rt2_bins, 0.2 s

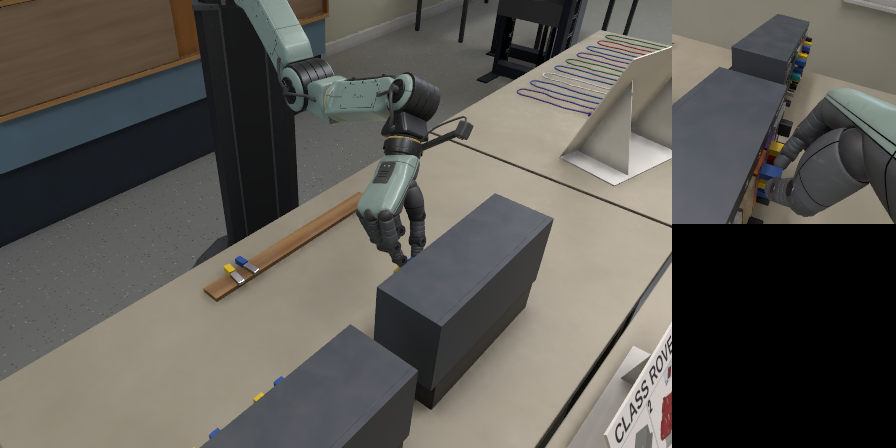R 814 280 167, 33 26 -91, 62 -79 0, 4, tips 21 39 149, 22 71 150, 8 54 76, -14 52 67. Base. Camera 1484 90 754, -79 9 -60, 11 99 0

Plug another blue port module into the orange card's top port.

0 128 128 128 128 128 128 231 127 126 128 127 131 128 128 126 131 128 126 133 128 128 128
